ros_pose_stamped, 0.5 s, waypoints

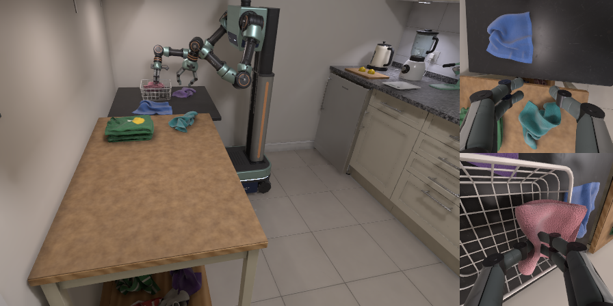R 637 -173 66, 14 49 -86, 1 87 50, 3, tips 0 -11 144, 12 9 146, -12 9 147. L 469 248 182, 27 -21 -94, -96 0 -27, 40, tips 0 29 145, 12 -28 147, -12 -28 147. Base. Camera 619 1842 632, -24 -83 -50, -97 24 5
right_pose: {position: {x: 0.6369, y: -0.1729, z: 0.0657}, orientation: {x: 0.022, y: 0.964, z: 0.258, w: 0.068}}
right_gripper: {position: 0.0030}
right_thumb: {thumb_x: 0.0000, thumb_y: -0.0108, thumb_z: 0.1444}
right_index: {index_x: 0.0115, index_y: 0.0093, index_z: 0.1462}
right_middle: {middle_x: -0.0115, middle_y: 0.0093, middle_z: 0.1472}
left_pose: {position: {x: 0.4690, y: 0.2480, z: 0.1819}, orientation: {x: -0.688, y: 0.705, z: -0.170, w: 0.023}}
left_gripper: {position: 0.0404}
left_thumb: {thumb_x: 0.0000, thumb_y: 0.0293, thumb_z: 0.1452}
left_index: {index_x: 0.0115, index_y: -0.0284, index_z: 0.1467}
left_middle: {middle_x: -0.0115, middle_y: -0.0280, middle_z: 0.1465}
base: {forward: 0.0000, left: 0.0000, turn_left: 0.000}

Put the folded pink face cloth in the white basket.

right_pose: {position: {x: 0.6364, y: -0.2206, z: 0.0275}, orientation: {x: 0.025, y: 0.967, z: 0.246, w: 0.068}}
right_gripper: {position: 0.0000}
right_thumb: {thumb_x: 0.0000, thumb_y: 0.0147, thumb_z: 0.1300}
right_index: {index_x: 0.0115, index_y: -0.0111, index_z: 0.1357}
right_middle: {middle_x: -0.0115, middle_y: -0.0139, middle_z: 0.1349}
left_pose: {position: {x: 0.4690, y: 0.2481, z: 0.1819}, orientation: {x: -0.688, y: 0.705, z: -0.170, w: 0.023}}
left_gripper: {position: 0.0407}
left_thumb: {thumb_x: 0.0000, thumb_y: 0.0290, thumb_z: 0.1453}
left_index: {index_x: 0.0115, index_y: -0.0287, index_z: 0.1464}
left_middle: {middle_x: -0.0115, middle_y: -0.0289, middle_z: 0.1462}
base: {forward: 0.0000, left: 0.0001, turn_left: 0.000}
